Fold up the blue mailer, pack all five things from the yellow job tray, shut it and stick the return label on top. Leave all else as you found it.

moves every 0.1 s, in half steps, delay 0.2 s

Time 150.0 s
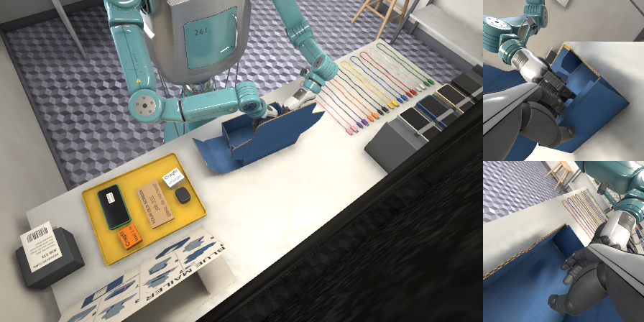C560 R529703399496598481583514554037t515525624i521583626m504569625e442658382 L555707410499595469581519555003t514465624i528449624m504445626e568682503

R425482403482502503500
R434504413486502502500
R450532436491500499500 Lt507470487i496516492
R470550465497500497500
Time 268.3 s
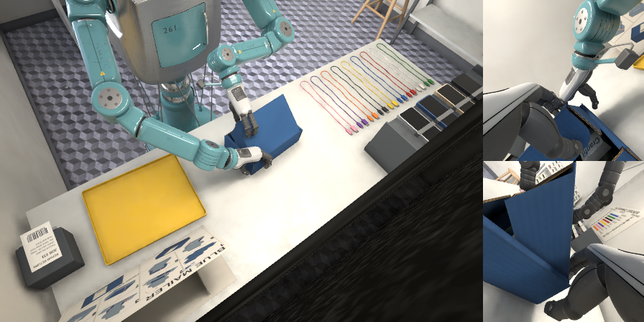C560 R524709364533594498588470536051t515514625i521580625m504579625e424650377 L512689389520595476450531581052t515486625i521420625m504420625e541664473

Ri501499500 L491526510493500494500e499510509
L493524509t500498500i499503500
L493522509m500501501
hold
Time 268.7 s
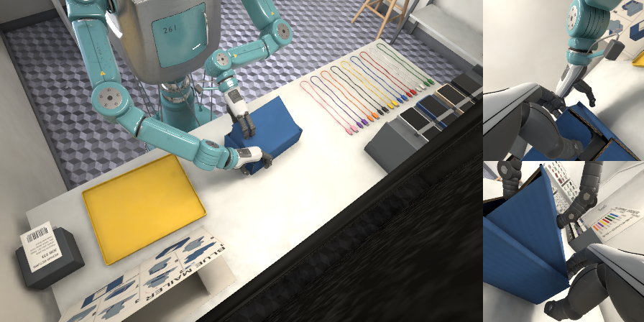C560 R524709364533594499588470536051t515514625i521580626m504579625e424650377 L511694391525592470452539579052t515487625i521419625m504420625e540667475

Ri500499499 Li500504500
Lt501497500
L499506503
Lt500497499m501502499
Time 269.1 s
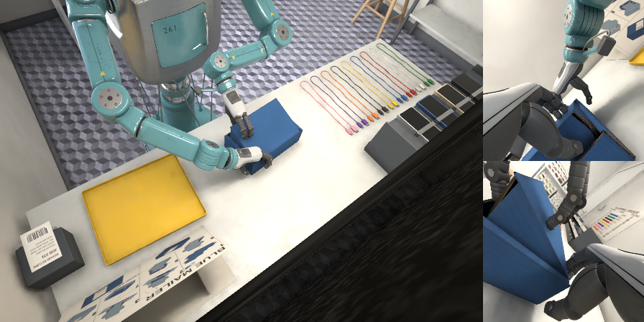C560 R524709364533595499588470536050t515514625i521579625m504579625e424650377 L510696391525592470452539579052t515486625i521420625m504420626e540668476

Rt500504500i500496500m500496500 L501504502506500504500t500497499i500504500
Rt500510500i500490500m500490500 L502504504520500516500m501503499
R499500503t500506499i500497500m500499500 L500504506531502524500m500503500
Rt501515497i500490499m500496499 L500508504535502527500i500504500m500503500
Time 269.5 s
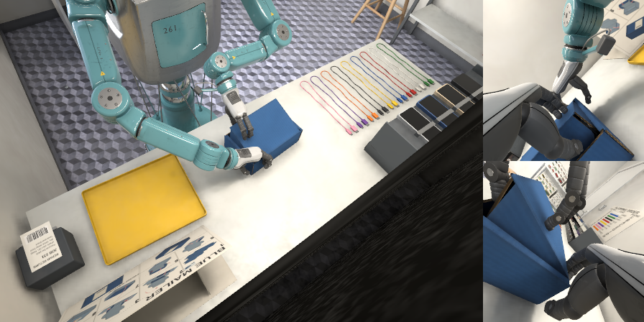C560 R524709364533594499588470536043t515518625i521576625m505575625e424650377 L510696392521595475451532581050t516485624i521420625m505420625e540667476

R493494494t502525493i500484496m500492497 L501510502532500526500
R479474476t502527491i500481495m500489497 L500510500530500525500
R460450460501502497500t502522493i500486496m500492498 L500510500526500522500e498484484
R432438457501508493500t501509498i500494499m500495500 L501508497523500519500m500503500
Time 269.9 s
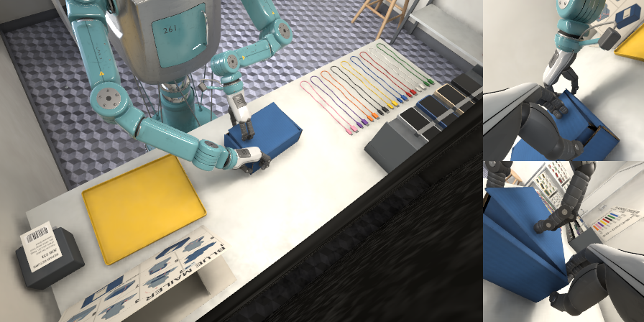C560 R522707362532595498588470536009t516539620i521560622m505566623e422649376 L509698393503600497448504585052t516487624i521420626m505421625e540665473

R407444463502514488500t498478507i500512504m500505503 L501508497519500514500t500500501m500499500
R394460484502520484500e361480484 L500506500513500510500t500502500
R430482499502516488500e404488494 Lt500502500
R473496503e465496499 L501504502
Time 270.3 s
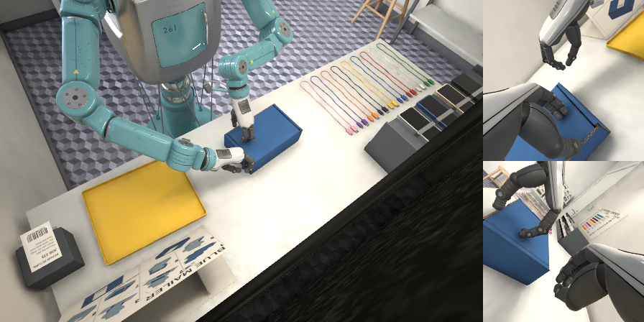C560 R504695355539592496589463527021t515531623i521566624m504567625e399644371 L509699393492599510448488585047t515485624i521423626m505422625e539663470

hold
Li500500499m499499500
Li500498500
R500500500 L500500500500500500500m499498501
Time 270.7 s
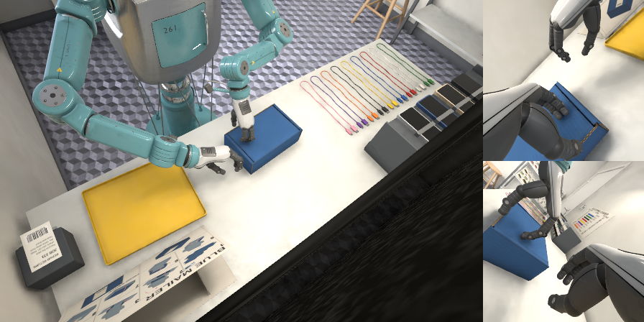C560 R501695355541591495589461524030t515524624i521569625m505569625e395644371 L509699393491599510449487585048t515486624i521424625m504422625e539663470

Li500498500
Li500497500
Li500498500
hold
R475496502500508496500
R408484508504524483500 L503504501
